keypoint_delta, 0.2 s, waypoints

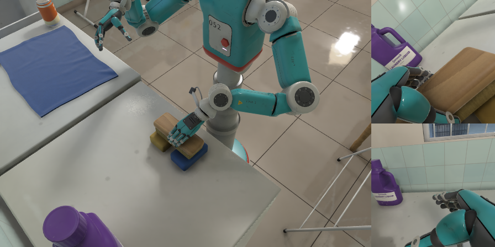R -195 466 606, 35 53 -77, -90 -4 -43, 63, tips 10 -8 81, 14 69 82, 3 70 83, -8 70 80, -19 69 68. L -34 658 443, -34 94 6, 70 21 68, 56, tips 10 4 82, 14 -62 82, 2 -61 83, -8 -61 80, -18 -68 68. Camera 729, -2 81 59, 100 2 0

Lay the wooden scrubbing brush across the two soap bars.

R500500500500500500500500500 L500504499490497491509502510t500489502i500507501m500504500r500502500l500499499
